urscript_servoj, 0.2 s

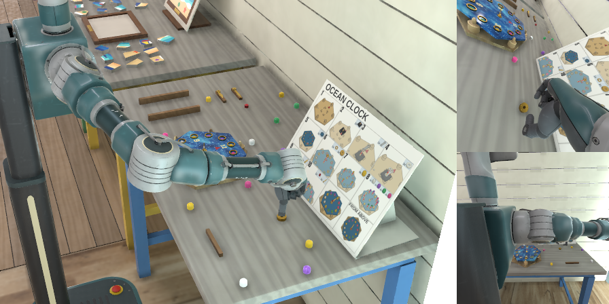R joints 57 76 -71 77 121 -60 -73, 502 -419 45, 1 -2 -100, 51 86 -1, 23, tips 17 20 107, 16 73 108, 6 44 74, -10 40 66, -21 39 60. Torso joints 733. Base. Camera -107 -1538 1049, 32 77 -55, 93 -38 0
servoj([1.0030, 1.3255, -1.2439, 1.3421, 2.1098, -1.0406, -1.2796])
rq_move(194)
set_thumb([0.017, 0.020, 0.107])
set_index([0.016, 0.073, 0.108])
set_middle([0.006, 0.044, 0.074])
set_ring([-0.010, 0.040, 0.066])
set_little([-0.021, 0.039, 0.060])
set_torso([0.733])
set_base([0.000, 0.000, 0.0000])

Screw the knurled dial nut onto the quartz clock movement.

servoj([1.0516, 1.3289, -1.3083, 1.3412, 2.1311, -1.0282, -1.2893])
rq_move(193)
set_thumb([0.016, 0.020, 0.107])
set_index([0.016, 0.073, 0.107])
